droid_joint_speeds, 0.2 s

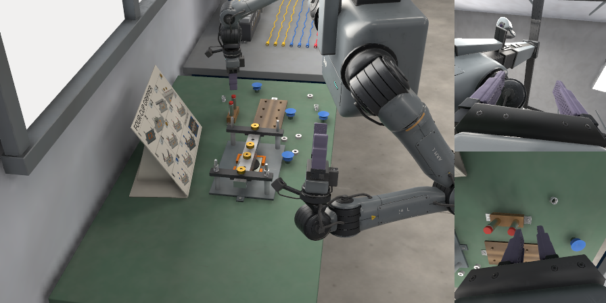R joints 22 88 -51 79 -60 4 -98, 308 -664 108, 0 1 -100, -1 -100 -1, 28. L joints -42 8 16 133 6 95 24, 175 293 479, -10 -30 95, 20 93 32, 94. Torso joints 567. Base. Camera 427 1382 1191, -3 -83 -56, -100 7 -4

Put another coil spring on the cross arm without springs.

[0.59, -0.72, 0.05, -1.40, -0.48, -0.22, -2.22, 0.70, 0.00, 0.00, 0.00, 0.00, 0.00, 0.00, 0.00, 0.00, 0.000, 0.000, 0.000, 0.00]
